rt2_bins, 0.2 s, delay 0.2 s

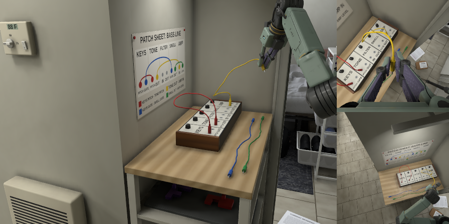R 519 116 298, 46 -29 -84, -57 -82 -3, 11. Base. Camera -43 1181 484, 69 -65 -32, -70 -72 -3

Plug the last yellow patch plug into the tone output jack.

0 143 141 106 96 98 125 255 128 128 128
